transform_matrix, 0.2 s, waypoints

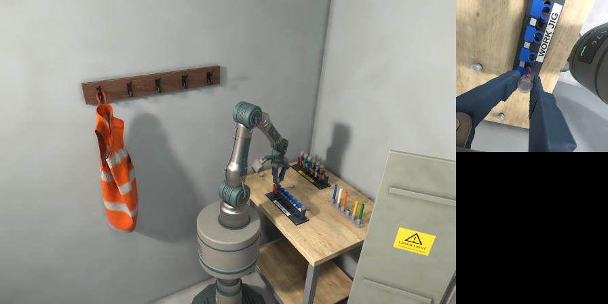R 346 174 132, -1 0 -100, -98 -18 1, 23. Base. Camera -385 -1270 1218, 25 84 -49, 96 -29 0
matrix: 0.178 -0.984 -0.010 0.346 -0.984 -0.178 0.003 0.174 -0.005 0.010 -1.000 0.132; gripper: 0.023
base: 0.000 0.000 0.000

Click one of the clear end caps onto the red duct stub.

matrix: 0.178 -0.984 -0.013 0.345 -0.984 -0.178 0.002 0.173 -0.004 0.012 -1.000 0.122; gripper: 0.000
base: -0.001 0.001 0.000
